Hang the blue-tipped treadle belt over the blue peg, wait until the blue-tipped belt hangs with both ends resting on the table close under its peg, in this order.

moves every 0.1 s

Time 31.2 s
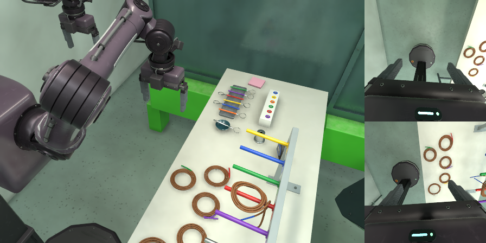C545 R488643411500600500592500461110e458577342 L414637478500600500592500461110e337565435

R498499499500500500460 L498499499
R500500496500500499460
R504502492499499498460e495498498
R510505484499498495500e492498494
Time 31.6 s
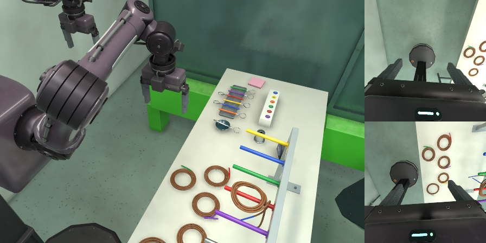C545 R490644409502600499592498462102e457576341 L414637478500600500592500461110e338565435

R516507476498497492500e492503488
R522511467497496490460e492507483
R528513460497495488500e490509479
R531514456496494487500e490511476
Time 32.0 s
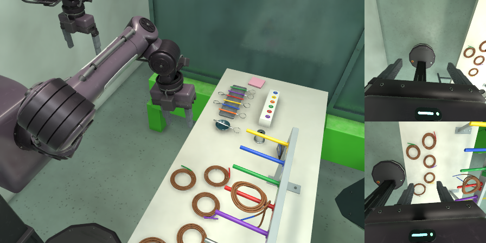C545 R502649394518598496593482468055e452579332 L414637478500600500592500461110e337565435

R531515455496494487500e491515475
R531515456496495486500e491518474
R531514456496495486500e492522473 L498500500
R531513456496494486500e492525473
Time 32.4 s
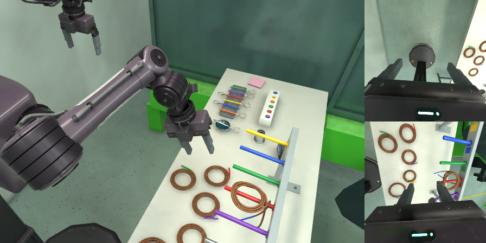C545 R516656374537593494590462478055e448588320 L414637478500600500592500461110e338565435

R531513456495494486500e491529473
R528512459496495487500e492531476
R524510466497496489500e494532478
R517507474497497491500e496527484
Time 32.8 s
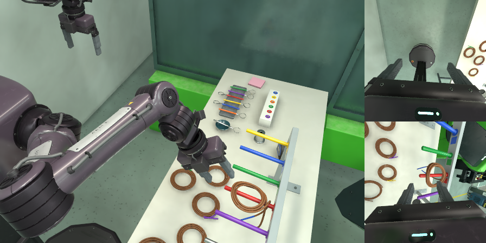C545 R529662358553584493583446487055e444601309 L414637478500600500592500461110e338565435

R511504483498498494500e498519490
R505501492499499497500e500510495
R501499497
hold
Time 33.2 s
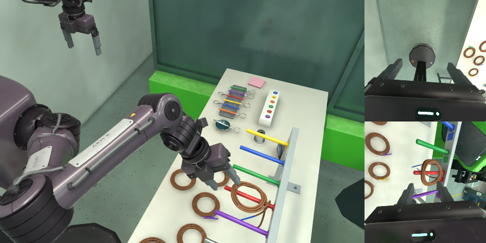C545 R531663355556582492581443489055e443607306 L414637478500600500592500461110e338565435

hold
hold
hold
hold
R497498499
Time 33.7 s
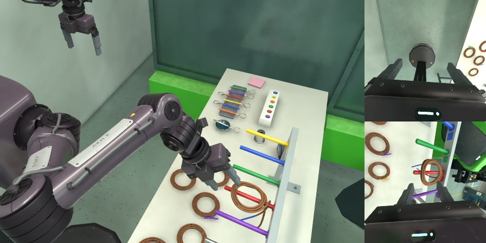C545 R531663355557582492581443489055e443607306 L414637478500600500592500461110e338565435

hold
hold
hold
R499503499500500500495
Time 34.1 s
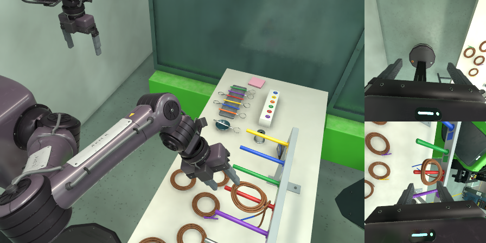C545 R531663355557582492581443488055e442607306 L414637478500600500592500461110e338565435

R502507498
R505512498500501499500
R507517497
R509519497
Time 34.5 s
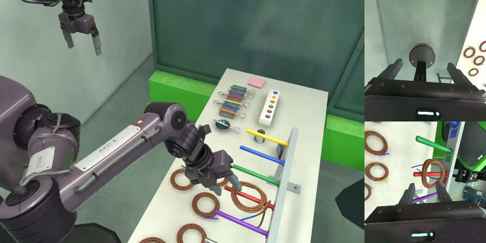C545 R534669354557582491581443488050e444608306 L414637478500600500592500461110e338565435

R509518497e510508500
R507515497
R506511498
R504507498
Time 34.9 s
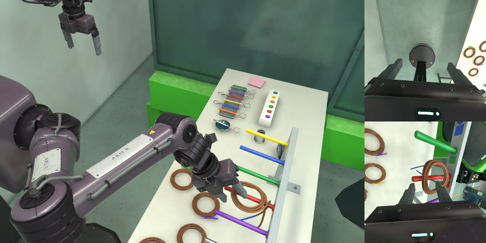C545 R538676353557582492581442488050e448610306 L414637478500600500592500461110e338565435

R502504499
hold
hold
R498499499500501500460
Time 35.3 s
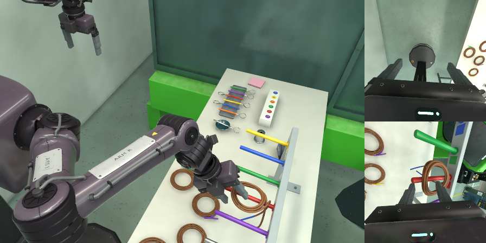C545 R539677353557582491581442488050e448611306 L414637478500600500592500461110e338565435

R498499499500501500460
R499499499500500500460
hold
R498499500500500500464
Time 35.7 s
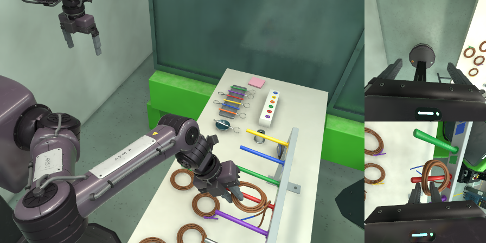C545 R539677353557582491581443487014e448611306 L414637478500600500592500461110e338565435

hold
hold
hold
hold
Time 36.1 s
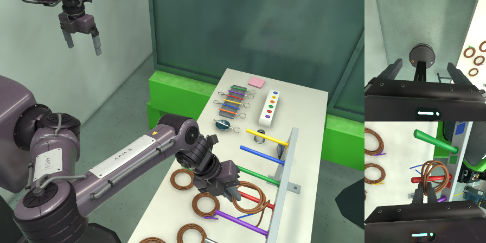C545 R539677353557582491581443487008e449611306 L414637478500600500592500461110e338565435

hold
R498495499
R497490500
R494483501
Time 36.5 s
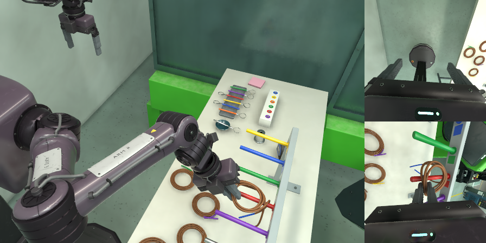C545 R538674353557582491581443487008e448610306 L414637478500600500592500461110e338565435

R491476503
R485472507
R480471511
R475476517
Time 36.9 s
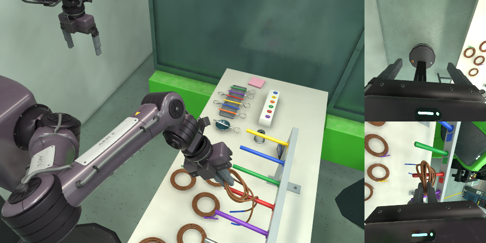C545 R531662357557582491581442487008e446607307 L414637478500600500592500461110e338565435

R473483523e499487505
R478491530e506479513
R486498537e518478518
R497504543500499500500e527475527
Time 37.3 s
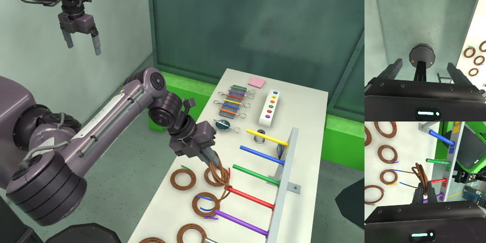C545 R523659372557582491581442487008e449599312 L414637478500600500592500461110e338565435

R508509546e534476535
R516512546e536478542
R519514545e537486543
R517513539e533493539
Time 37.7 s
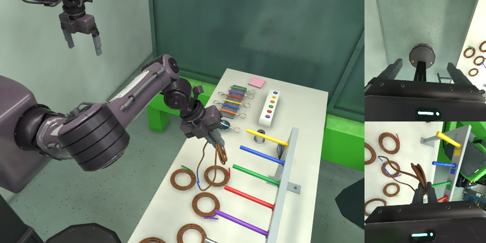C545 R531666393556582491581443488008e465590330 L414637478500600500592500461110e338565435

R514510532501500499500e522492535
R509505521e513493526
R504502512
R501500506
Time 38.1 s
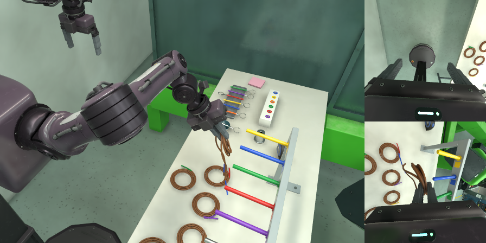C545 R535669401557582491581442487008e471587341 L414637478500600500592500461110e337565435

hold
hold
hold
hold
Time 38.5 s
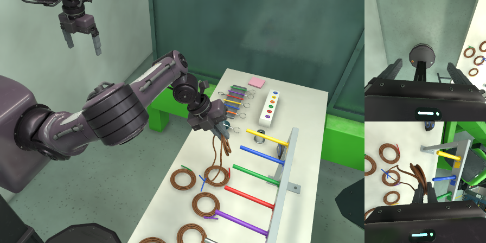C545 R535669401557582491581442487008e472587342 L414637478500600500592500461110e337565435

hold
hold
hold
hold
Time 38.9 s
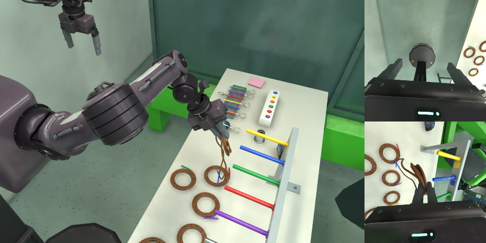C545 R535668401557582491581442487008e472587342 L414637478500600500592500461110e337565435

hold
hold
hold
hold
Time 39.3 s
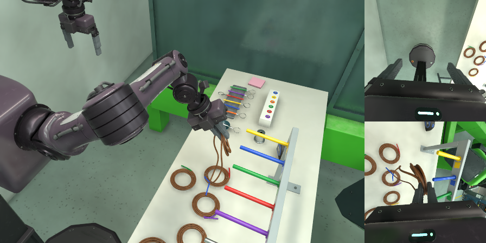C545 R535668401557582491581442487008e472587342 L414637478500600500592500461110e337565435

hold
hold
hold
hold
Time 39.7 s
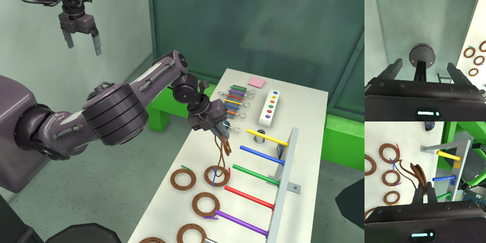C545 R535668401557582491581442487008e472587342 L414637478500600500592500461110e337565435

hold
hold
hold
hold
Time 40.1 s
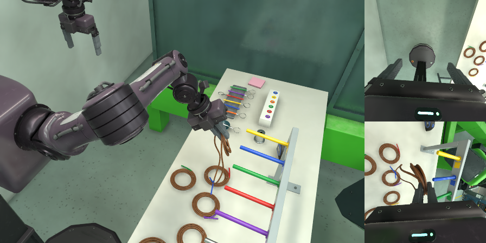C545 R535668401557582491581442487008e472587342 L414637478500600500592500461110e337565435

hold
hold
hold
hold
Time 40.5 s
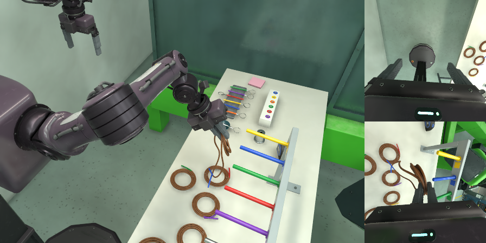C545 R535668401557582491581442487008e472587342 L414637478500600500592500461110e337565435

hold
hold
hold
hold
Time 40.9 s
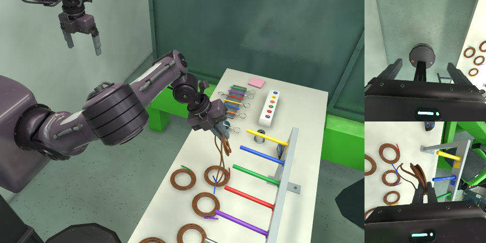C545 R535668401557582491581442487008e472587342 L414637478500600500592500461110e337565435

hold
hold
hold
hold
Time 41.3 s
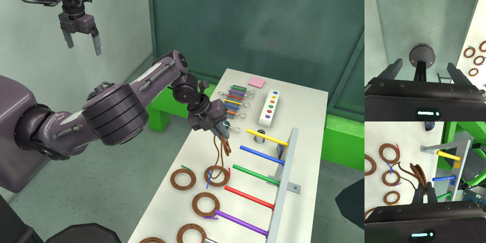C545 R535668401557582491581442487008e472587342 L414637478500600500592500461110e337565435

hold
hold
hold
hold
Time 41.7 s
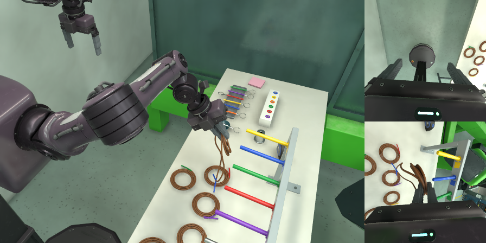C545 R535668401557582491581442487008e472587342 L414637478500600500592500461110e337565435

hold
hold
hold
hold
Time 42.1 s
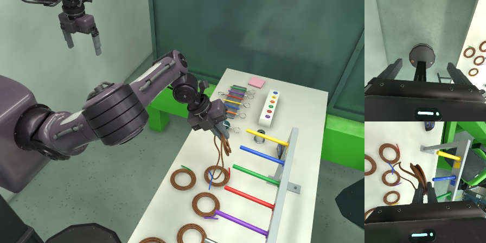C545 R535668401557582491581442487008e472587342 L414637478500600500592500461110e337565435

hold
hold
hold
hold
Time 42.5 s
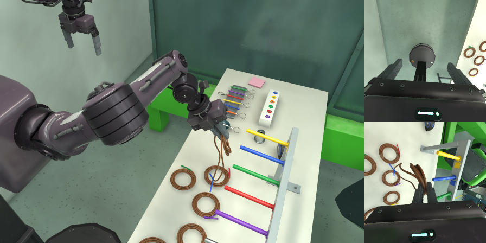C545 R535668401557582491581442487008e472587342 L414637478500600500592500461110e337565435

hold
hold
hold
hold
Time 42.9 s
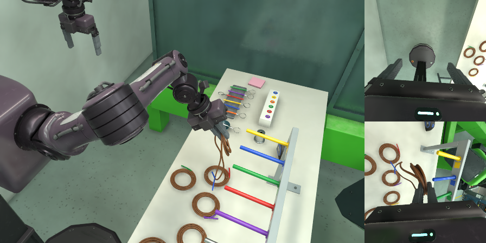C545 R535668401557582491581442487008e472587342 L414637478500600500592500461110e337565435

hold
hold
hold
hold
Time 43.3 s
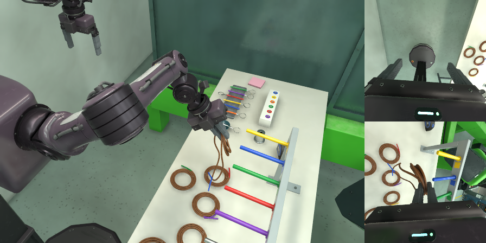C545 R535668401557582491581442487008e472587342 L414637478500600500592500461110e337565435

hold
hold
R504499496
R512500493
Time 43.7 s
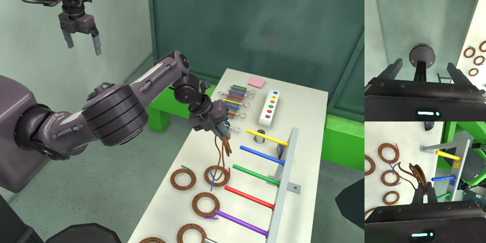C545 R537669401557582491581442487008e472588342 L414637478500600500592500461110e337565435

R522501489
R530502485
R534503482
R534503482
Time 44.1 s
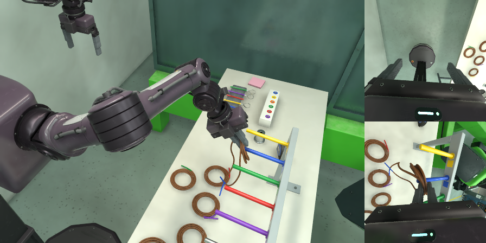C545 R551670394557582491581443487008e474590340 L414637478500600500592500461110e337565435

R533502482500499500500e506505504
R533502482
R530503482
R524507484
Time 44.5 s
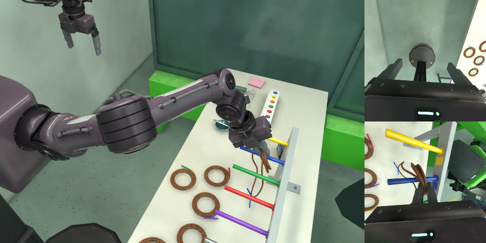C545 R566672387556582492581443488008e476593341 L414637478500600500592500461110e337565435

R514510487
R505512491
R500510496
R498506498
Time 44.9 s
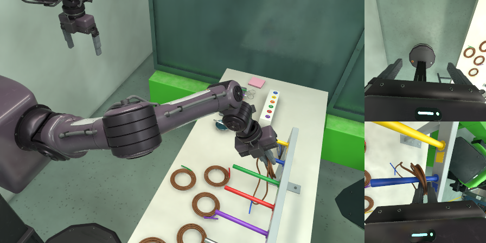C545 R569678384557582492581443488008e478596341 L414637478500600500592500461110e337565435

R498502499
hold
hold
hold
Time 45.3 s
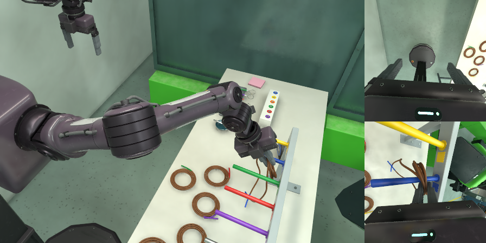C545 R569678384557582492581443488008e478596341 L414637478500600500592500461110e337565435

R498499499500500500540
R498499499500500500540
R498499499500500500540
R498499499500500500540
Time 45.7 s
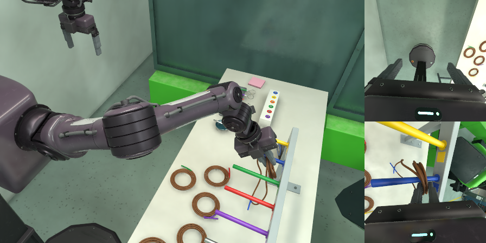C545 R569678383556582492581443488020e478596340 L414637478500600500592500461110e337565435

R499499499500500500540
R499499499500500500538
hold
R498498500
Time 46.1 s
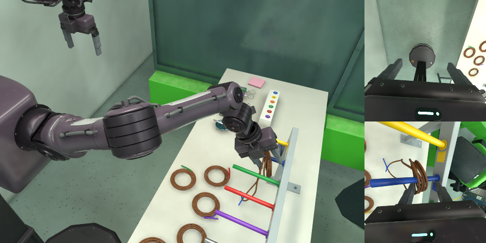C545 R569678383556582492581443488058e478596341 L414637478500600500592500461110e337565435

hold
hold
hold
hold
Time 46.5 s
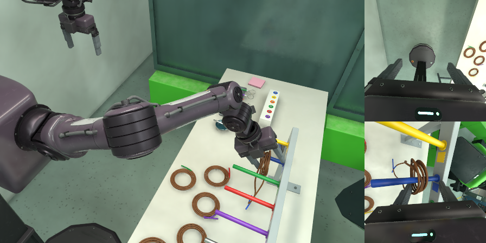C545 R569678384556582492581443488066e478596341 L414637478500600500592500461110e337565435

R495494499
R490488500500501499500
R483480502
R476475505502503499500
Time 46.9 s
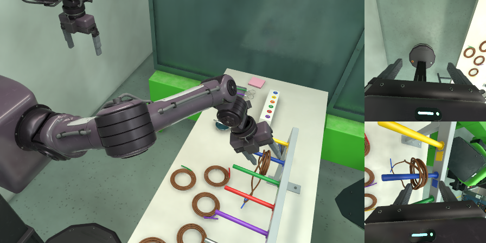C545 R564672384557582491580442487066e475594339 L414637478500600500592500461110e337565435

R471476508505506497500
R467482511508508496500e487492491
R467489513511511495500
R468494514512512495500
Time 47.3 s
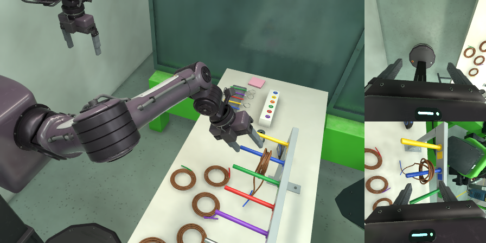C545 R550665390562579494573440467066e469590334 L414637478500600500592500461110e337565435

R470498514512512495500
R471500513513513495500
R474504511513513495500
R478508508513512494500
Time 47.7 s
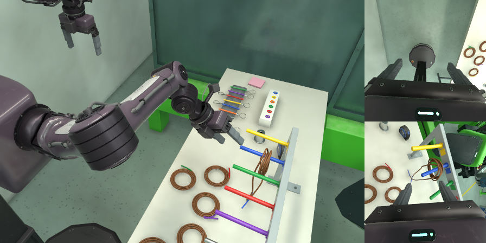C545 R539666395567574497560444443066e468591332 L414637478500600500592500461110e338565435

R482514505514511494500
R486518502515511495500
R491523500515510495500
R494526498514510494500e507507501
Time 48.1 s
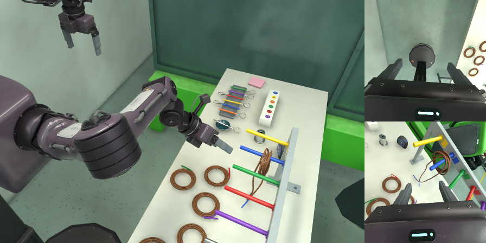C545 R534676396573568501544454423066e470595330 L414637478500600500592500461110e337565435

R497528497515510494500e509508503
R498531496515510495500e510510502
R500533494515510495500
R503535493515509495520
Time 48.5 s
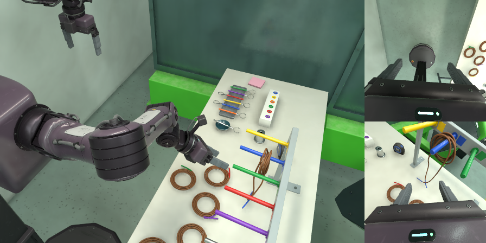C545 R534690394579562504527471408066e474599331 L414637478500600500592500461110e337565435

R509537491516509495500
R513540489516508495500
R517540487514507496500
R519537486513506497500
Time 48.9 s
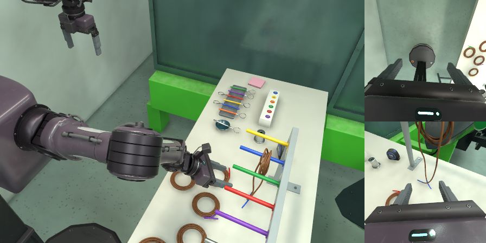C545 R541708389583555507514492401066e479604334 L414637478500600500592500461110e337565435

R515528489509504497500
R509517493506502498500
R504507497
R500501498
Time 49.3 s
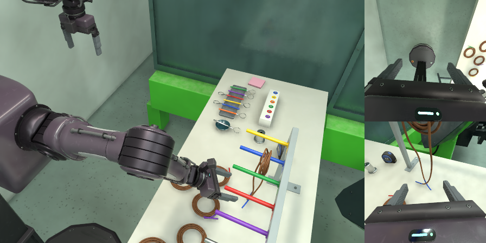C545 R545716387585553509510500401086e484609337 L414637478500600500592500461110e337565435

hold
hold
hold
hold
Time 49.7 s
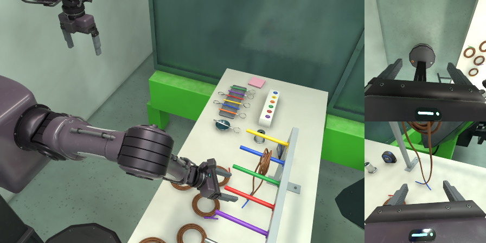C545 R545716387584553509511500401086e484609337 L414637478500600500592500461110e337565435

hold
R498499500
R498499501
hold
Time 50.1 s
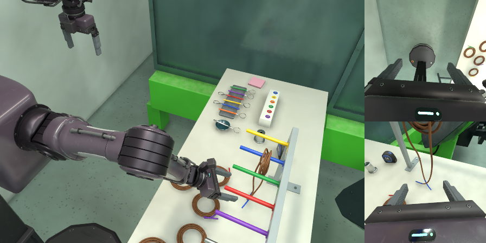C545 R545716387584553509511500401086e484609337 L414637478500600500592500461110e337565435

hold
hold
R504499500500500499500
R510499500500500498500
R520499500501500497500
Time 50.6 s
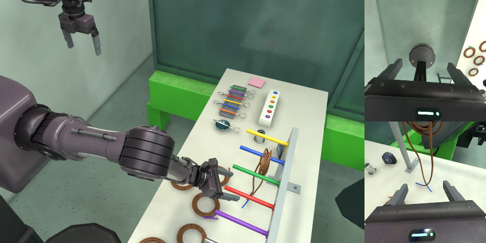C545 R548716387585552509511499401086e484610338 L414637478500600500592500461110e337565435

R529499501501500496500
R535499501501500495500
R537499501501500495500
R535498501500500495500
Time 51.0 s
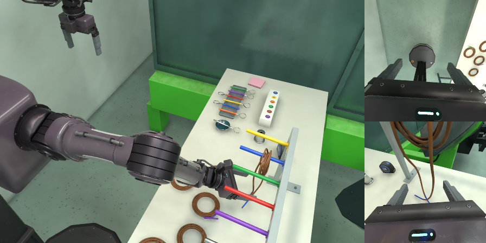C545 R563716388588546509510500401086e487616339 L414637478500600500592500461110e337565435

R530498501500500495500
R522498501501500496500
R513498500
R505498500500500499500
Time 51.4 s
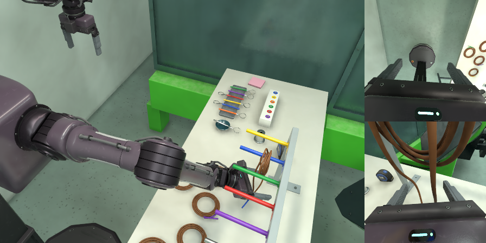C545 R574716389591541510510500401086e489621340 L414637478500600500592500461110e337565435

hold
R498499499
R498499499500500499460
R499499499500500500460
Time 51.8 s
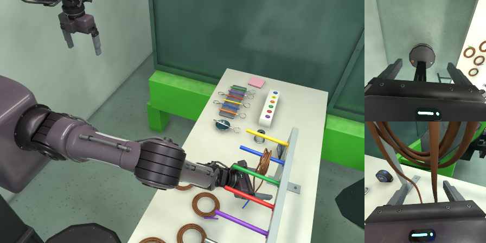C545 R574716389591540510510500401086e490621340 L414637478500600500592500461110e337565435

R499499499500500500460
hold
hold
R498498500500500500460
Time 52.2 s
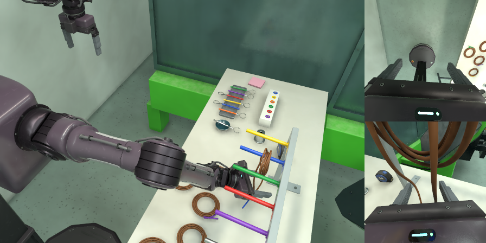C545 R575716389591540510510500401060e490621340 L414637478500600500592500461110e337565435

R498498500500500500460
R499498499500500500460
R499499499500500500469
hold
